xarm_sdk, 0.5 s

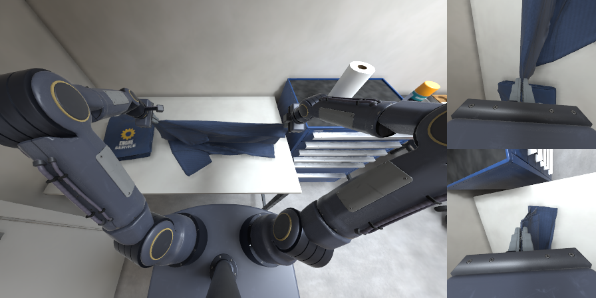R 521 -299 1056, 46 -2 -89, -89 4 -46, 3. L 548 328 1056, 46 -2 -89, -89 4 -46, 4. Base. Head 0 57. Camera 43 0 1588, 54 0 -84, 0 -100 0
right.set_servo_cartesian([521.4, -298.6, 1055.6, -152.9, 0.3, -92.7])
right.set_gripper_position(27)
left.set_servo_cartesian([547.8, 328.2, 1056.2, -152.6, 0.0, -92.6])
left.set_gripper_position(28)
base.move(0.0, 0.0, 0.0)
head.move(0.0, 57.3)

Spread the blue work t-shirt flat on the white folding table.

right.set_servo_cartesian([464.0, -297.2, 995.6, -150.3, -0.1, -92.8])
right.set_gripper_position(8)
left.set_servo_cartesian([494.4, 330.5, 996.2, -150.7, 0.1, -92.8])
left.set_gripper_position(0)
base.move(0.0, -0.1, 0.0)
